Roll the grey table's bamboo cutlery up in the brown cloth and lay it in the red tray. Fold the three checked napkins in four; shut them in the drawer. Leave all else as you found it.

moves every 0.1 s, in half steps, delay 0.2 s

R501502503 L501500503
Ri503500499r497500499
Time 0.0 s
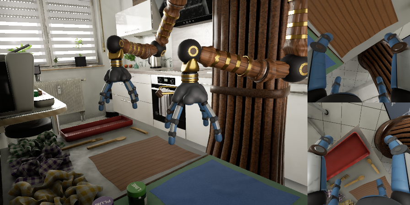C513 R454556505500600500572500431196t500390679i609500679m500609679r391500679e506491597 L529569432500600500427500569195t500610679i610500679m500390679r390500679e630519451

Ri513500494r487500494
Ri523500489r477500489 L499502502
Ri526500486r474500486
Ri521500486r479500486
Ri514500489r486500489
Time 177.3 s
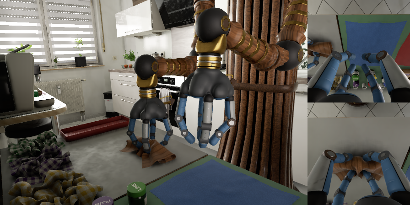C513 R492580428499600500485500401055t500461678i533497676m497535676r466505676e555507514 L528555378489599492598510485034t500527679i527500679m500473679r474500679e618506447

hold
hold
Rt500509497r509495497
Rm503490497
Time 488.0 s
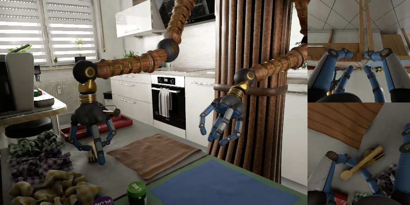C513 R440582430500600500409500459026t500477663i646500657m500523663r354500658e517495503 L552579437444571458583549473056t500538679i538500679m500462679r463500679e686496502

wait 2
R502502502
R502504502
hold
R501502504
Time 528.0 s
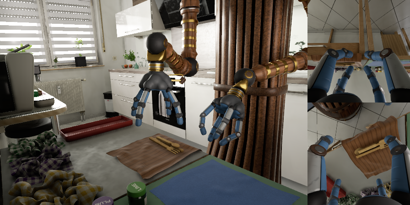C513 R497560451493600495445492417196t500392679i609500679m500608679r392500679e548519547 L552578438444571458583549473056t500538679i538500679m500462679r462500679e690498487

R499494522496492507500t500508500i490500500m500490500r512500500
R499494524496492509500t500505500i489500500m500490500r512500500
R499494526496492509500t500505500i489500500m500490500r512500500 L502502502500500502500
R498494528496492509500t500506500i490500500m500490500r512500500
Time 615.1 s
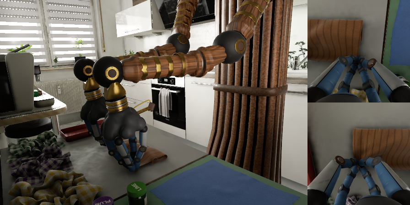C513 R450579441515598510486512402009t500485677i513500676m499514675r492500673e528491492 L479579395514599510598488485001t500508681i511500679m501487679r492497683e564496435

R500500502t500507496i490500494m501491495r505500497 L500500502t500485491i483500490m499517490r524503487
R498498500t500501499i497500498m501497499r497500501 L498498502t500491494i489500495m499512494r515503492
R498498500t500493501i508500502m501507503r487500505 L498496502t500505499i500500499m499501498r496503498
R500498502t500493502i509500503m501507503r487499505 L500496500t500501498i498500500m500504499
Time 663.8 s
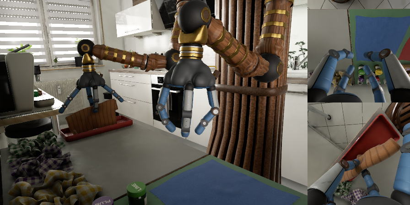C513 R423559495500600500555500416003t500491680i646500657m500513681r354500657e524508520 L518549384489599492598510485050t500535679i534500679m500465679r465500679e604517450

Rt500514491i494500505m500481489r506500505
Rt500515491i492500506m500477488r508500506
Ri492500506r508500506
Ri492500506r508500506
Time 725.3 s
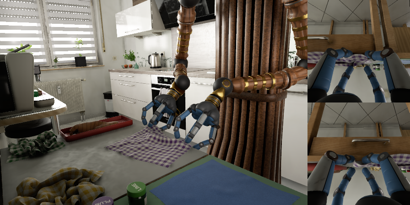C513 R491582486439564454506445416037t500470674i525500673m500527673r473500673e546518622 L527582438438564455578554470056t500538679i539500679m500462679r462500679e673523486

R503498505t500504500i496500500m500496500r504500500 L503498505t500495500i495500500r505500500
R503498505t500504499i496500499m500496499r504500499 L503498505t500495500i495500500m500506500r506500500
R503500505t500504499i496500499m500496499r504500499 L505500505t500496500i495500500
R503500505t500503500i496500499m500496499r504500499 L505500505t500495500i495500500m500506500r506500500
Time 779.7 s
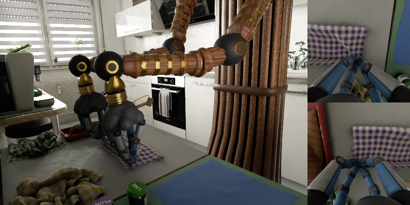C513 R439577451512599509486511402006t500488676i513500675m499513675r492500673e522495499 L476576400512599509598489485000t500507682i512500682m501488684r487501682e565498437

R496510501500500498500 L498512500
R498508502 L500510500
hold
R503502505
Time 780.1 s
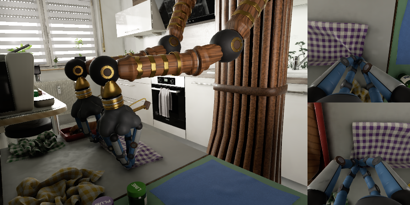C513 R437579450514598510486512402006t500488676i513500675m499513675r492500673e517491497 L474579399514599510598488484000t500507682i512500682m501488684r487501682e561495436

hold
hold
R502500502 L503502503i475500485r526499484
Rt500503498i494500497m501494496r501500499 L502500502t500485492i479500488m499523487r522499487
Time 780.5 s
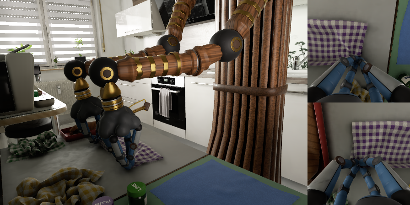C513 R437580450514599510486512402006t500488676i513500675m499513675r492500673e518492497 L474579399514599510598488484000t500507682i512500682m501488684r487501682e562495436

R502498502t500494501i504500501m501504500r491500503 L500500500500500498500t500497496i491500494m499510492r509499493
R499496504t500492503i508500504m501508503r487500506 L500498500t500501498i494500497m499507495r507499496
R500496502t500486503i514499504m500514504r483500506 L500496502t500503496i500500497m499501495r501499496
Rt500493502i508499503m500508503r491500503 L500496502i495500497m499506495r507499496
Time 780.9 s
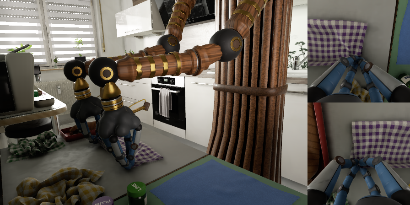C513 R436579450514599510486512402011t500484676i515501676m500515675r488500674e517491497 L474579399514598510598487484001t500507682i512500681m501487683r486501682e561494435

R502496502t500492501i509500501m500509501r490500501 L500496502t500507498i500499496m499500494r501499496
Rt500499500i502500500m500503500r497500500 L500496502t500502500i498499497m499502496r503499497
R500498502t500494500i507500500m500507500r492500500 L500496502t500506501i504499497m500495496r497498497
R500498502t500498500i502500500m500503500r498500500 L500496502t500503500i504499498m500496497r497498498
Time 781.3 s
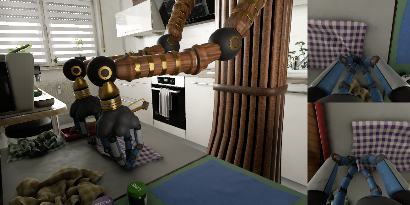C513 R436579450514599510486512402034t500473679i527500679m500526679r474500679e517491497 L474579399514598510598487484006t500513678i513501679m500487679r487501679e560494435

R500496502t500493500i507500500m500507500r493500500 L500496502t500509500i510499499m500490498r490499498
R502496502t500498500i502500500m500502500r498500500 L500496502t500504500i505500501m500495502r495500501
R502498502t500494500i507500500m500507500r493500500 L500496502t500508500i508500502m500492503r491501502
R502498502m500505500 L500496502t500509500i509500502m500491503r490501502
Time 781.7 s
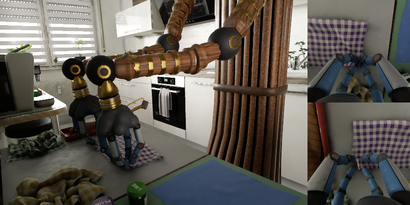C513 R435578449514599510486512402043t500469679i531500679m500531679r469500679e516491497 L473578398514598510598487484015t500518679i518500676m500482675r483499676e560493435

Rt500496500
Lt500505500r495500501
hold
hold
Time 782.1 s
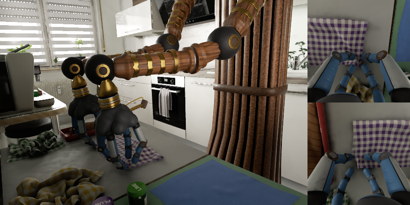C513 R435577449514599510486512402054t500463679i537500679m500537679r463500679e516490496 L473577398514598510598487484036t500528679i527500678m500472678r472500678e559493435

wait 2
R502490502498498502500t500497500i503500500m500503500r497500500 L502490502497500503500t500503500i504500500m500497500r497500500
R502480502497494503500t500492500i508500500m500508500r492500500 L502478500495500505500t500508500i509500500m500491500r491500500
R506468501494492507500t500487500i513500500m500513500r487500500 L504468501494500509500t500509500i510500500m500490500r490500500
R508460500492488509500t500484500i517500500m500517500r483500500e516500491 L506462501492500510500
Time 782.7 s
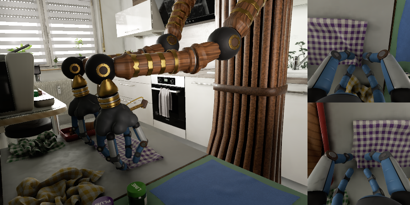C513 R435576449513599509487511401059t500461679i539500679m500539679r461500679e518491497 L473576398513599509598489485043t500532679i531500679m500469679r469500679e562495436

R508466500492482509500t500483500i518500500m500518500r482500500 L508462502492500510500t500503500
R509474498493476505500t500483500i518500500m500518500r482500500 L510466500492500510500
R513482497495474503500t500483500i518500500m500518500r482500500 L519472498494500509500
R517484495498472502500t500485500i517500500m500517500r483500500 L527474498494500507500
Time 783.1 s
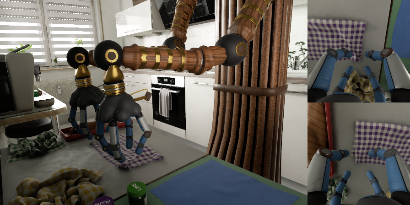C513 R436568448506600505496505400093t500443679i556500679m500556679r445500679e524495498 L474568398506600504599495485059t500539679i539500679m500460679r461500679e567499438

R522486494498470502500 L535476497494498507500
R524486495498470502500 L541480499494500509500
R526488493498472502500m500502500 L545482499492500509500
R528490492498472502500 L549484500492500507500
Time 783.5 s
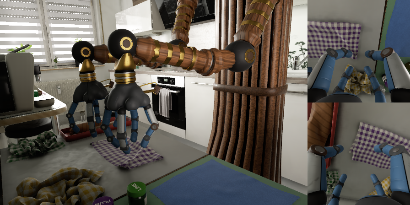C513 R439564446503600503518503402132t500424679i576500679m500576679r424500679e528498500 L479562396499600499599501486060t500540679i540500679m500460679r460500679e576505441

R528494494498472500500 L551486501494500507500
R528494494496470499500 L551488501494500507500
R528496494496470501500 L551490503494500507500
R526498491498472502500 L549492502492500507500
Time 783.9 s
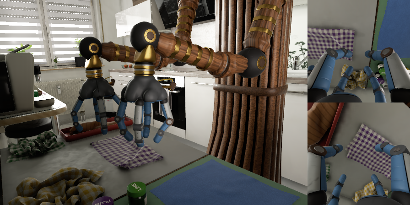C513 R445562444501600502540502408135t500423679i578500679m500577679r423500679e531501503 L489558395492599494599507485060t500540679i540500679m500460679r460500679e588512446

R524500491498472500500e501492488 L544494503492500507500
R522500494498472500500e501492488 L540496506495500505500
R522502492500470500500 L540498506495500505500
R522502492500470500500 L540498506495500505500
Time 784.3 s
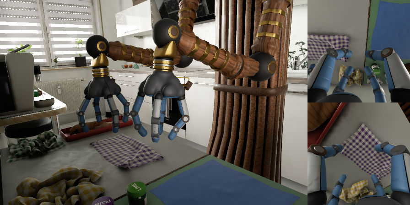C513 R451561441500600500562500422135t500423679i578500679m500577679r423500679e535503507 L501556395485598489598513485060t500540679i540500679m500460679r460500679e602517452

R524502493500472500500 L541496509495500505500
R524502495500472500500 L541496511494500507500
R522502494498470500500 L541498511496500507500
R520502492498470500500 L541498511497500505500
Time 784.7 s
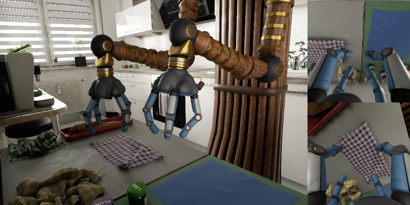C513 R455561439500600501577501436135t500423679i578500679m500577679r423500679e536504508 L509555396481597485597517484060t500540679i540500679m500460679r460500679e610519457

R522504492500472500500 L538498512495500505500
R522506494500472500500 L540498513495500505500
R522506492500470500500 L540500515494500507500
R520506492500472498500 L540500515494500507500
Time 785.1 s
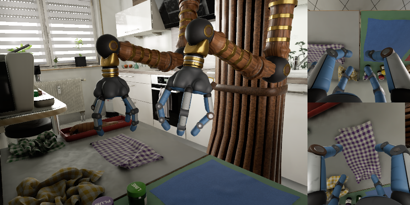C513 R461562437499600501591501458135t500423679i578500679m500577679r423500679e537506511 L518554398476595482596522483060t500540679i540500679m500460679r460500679e623520465

R520506494498474498500 L536500514495498505500
R515506495498478500500 L530500513495498503500
R513506497500484500500 L522502511497500503500
R509504498500488500500 L517502508
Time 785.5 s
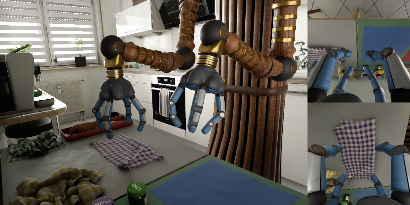C513 R465563435500600501597500476135t500423679i578500679m500577679r423500679e537506511 L526553400471593479595525483060t500540679i540500679m500460679r460500679e631520470

R504504501
Re496488479
L501502504
hold
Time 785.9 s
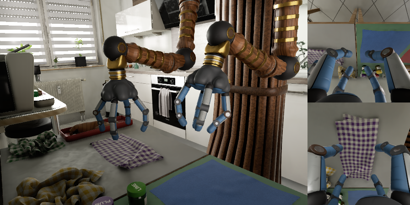C513 R466564434500600501599500486135t500423679i578500679m500577679r423500679e538507512 L529553401470593478595527483060t500540679i540500679m500460679r460500679e635520473

hold
hold
R503506505 L500500502
R503512505
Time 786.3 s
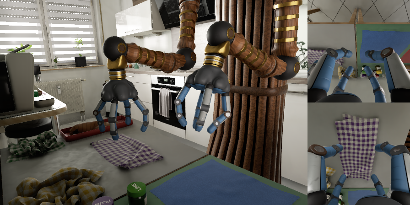C513 R466564433500600501599500485135t500423679i578500679m500577679r423500679e538507512 L529553402470593478595527483060t500540679i540500679m500460679r460500679e635520473

R505518503
R505522503
R507528506
R507534506498500500500
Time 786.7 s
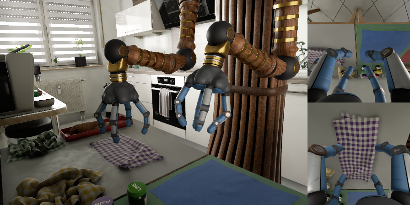C513 R467567434500600501599500485135t500423679i578500679m500577679r423500679e538507513 L529553401470593478595526483060t500540679i540500679m500460679r460500679e635520473

R503536503
R501532504
R501528504
R502526502
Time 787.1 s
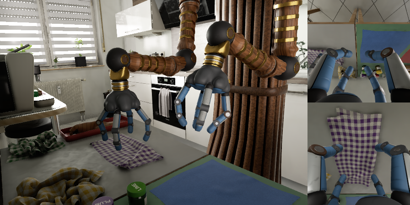C513 R468574434500600500599500486135t500423679i578500679m500577679r423500679e538508514 L529553402470593478595526483060t500540679i540500679m500460679r460500679e635520473

R502520502
R501514504
hold
R502502502
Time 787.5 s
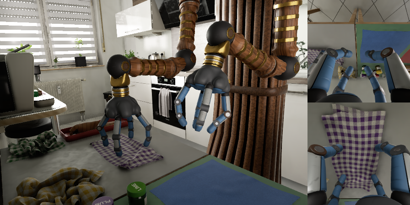C513 R468579434500600500599500485135t500423679i578500679m500577679r423500679e538508515 L529553401470593478595526483060t500540679i540500679m500460679r460500679e635520473

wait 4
R501502504
R501504504
R500504502
R500504502
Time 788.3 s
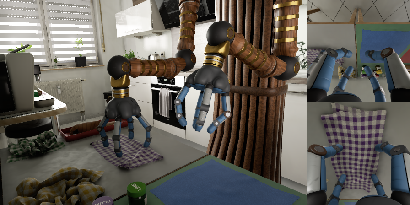C513 R468579434500600500599500486135t500423679i578500679m500577679r423500679e538508515 L529553401470593478595526483060t500540679i540500679m500460679r460500679e635520473

R502504502
hold
hold
hold
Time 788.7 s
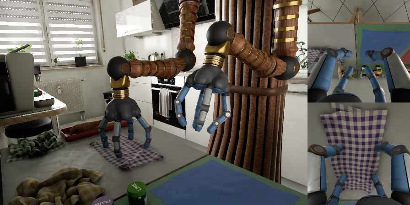C513 R468580434500600500599500485135t500423679i578500679m500577679r423500679e538508515 L529553401470593478595526483060t500540679i540500679m500460679r460500679e635520473

hold
R503502505500502500500
R507502508500506500500
R510504512500512500500
R515506517500518500500
R517506518500522500500
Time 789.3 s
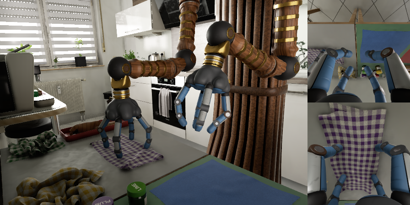C513 R469581434500600500598500482135t500423679i578500679m500577679r423500679e539509516 L529553401470593478595526483060t500540679i540500679m500460679r460500679e635520473

R517506518500526500500
R515508515500528500500
R509506514500530500500
R508506512500530500500r501500501
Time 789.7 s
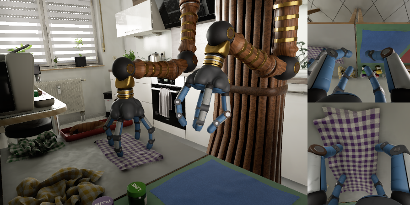C513 R472581437500600500595500467135t500423679i577499679m500577679r422500679e541511519 L529553402470593478595527483060t500540679i540500679m500460679r460500679e635520473

R506506509500530500500
R504506509500530500500i501502500r502500501
R504506509500528500500r502499500
R506508509500528500500r502499500
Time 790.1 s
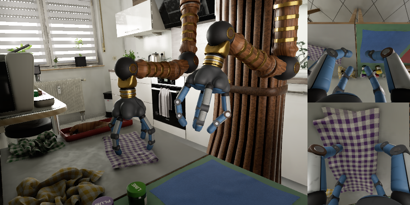C513 R474581439500600500583500445135t500423679i577499679m500577679r421501679e543512521 L529553401470593478595527483060t500540679i540500679m500460679r460500679e635520473

R504508509500530500500
R502506509500530500500i500502500
R503506507500530500500r502498500
R503508507500530500500
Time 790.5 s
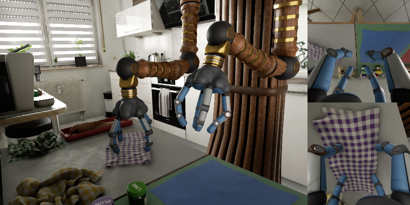C513 R474581440500600500569500428135t500423679i578500679m500577679r423501679e544512522 L529553402470593478595527483060t500540679i540500679m500460679r460500679e635520473

R503508507500530500500r501498500
R503506505500530500500
R503506505500530500500
R501506504500530500500i500501501
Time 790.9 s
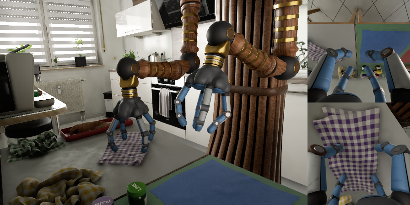C513 R475581441500600500554500416135t500423679i578500678m500577679r423500679e544512522 L529553402470593478595527483060t500540679i540500679m500460679r460500679e635520473

R501506504500530500500
R501506504500530500500
R501506504500530500500r500499501
R501506504500530500500
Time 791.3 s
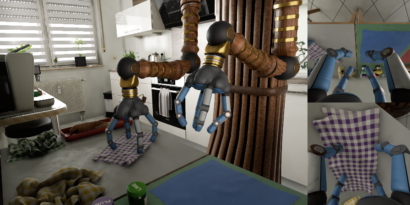C513 R475581441500600500534500406135t500423679i578500679m500577679r423500679e545512521 L529553402470593478595527483060t500540679i540500679m500460679r460500679e635520473

R501508506500528500500r499499501
R501508506500528500500
R501506506500530500500r500498500
R501506504500530500500
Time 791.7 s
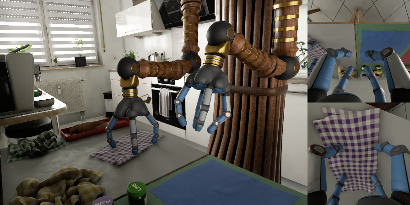C513 R475581441500600500513500401135t500423679i578500679m500577679r423500679e546512521 L529553401470593478595527483060t500540679i540500679m500460679r460500679e635520473

R501508504500530500500
R503508505500530500500
R503506505500530500500
R501508504500530500500i500502500r500499500
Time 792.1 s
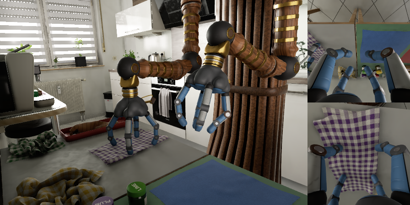C513 R475581441500600500490500400135t500423679i578500679m500577679r423500679e546512521 L529553402470593478595526483060t500540679i540500679m500460679r460500679e635520473

R502508502500530500500
R503506505500530500500
R503506505500530500500
R501508504500530500500
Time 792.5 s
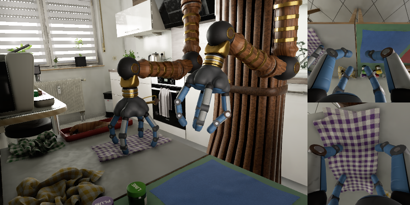C513 R475581441500600500468500405135t500423679i578500679m500577679r422500679e547512520 L529553402470593478595527483060t500540679i540500679m500460679r460500679e635520473

R503508505500530500500
R503508505500530500500
R503506505500530500500i499502501
R503506505500530500500
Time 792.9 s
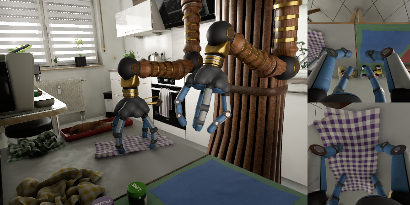C513 R476581441500600500448500415135t500423679i578500679m500577679r422500679e548512520 L529553402470593478595527483060t500540679i540500679m500460679r460500679e635520473

R505508503500530500500
R505508503500530500500
R505506505500530500500r501499500
R505506505500530500500i500501500
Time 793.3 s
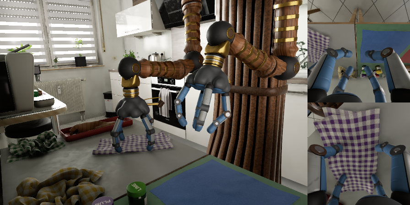C513 R476581441500600500428500430135t500423679i577500679m500577679r422500679e549511519 L529553402470593478595527483060t500540679i540500679m500460679r460500679e635520473

R505506505500530500500
R507506506500530500500
R507506506500528500500
R507504508500528500500i501501500
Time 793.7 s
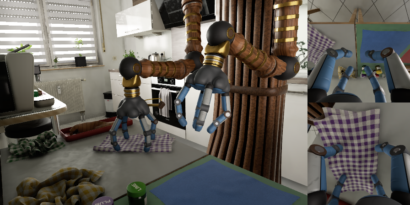C513 R477581442500600500415500448135t500423679i577501679m500577679r423500679e551512519 L529553401470593478595527483060t500540679i540500679m500460679r460500679e635520473

R507506508500530500500
R509506506500530500500i501500500r500499501
R510506508500530500500
R512506511500530500500
